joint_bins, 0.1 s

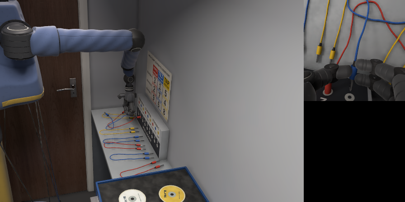R joints 89 2 -129 79 -60 5 84, 755 40 75, -3 -14 -99, 9 99 -14, 4, tips 0 -16 159, 15 11 160, -15 12 161. Torso joints 946. Base. Camera -64 -1661 1144, 45 77 -45, 88 -48 6

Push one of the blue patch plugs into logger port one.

128 128 128 127 128 129 127 0 128 128 128 128 128 128 128 128 128 128 128 128 128
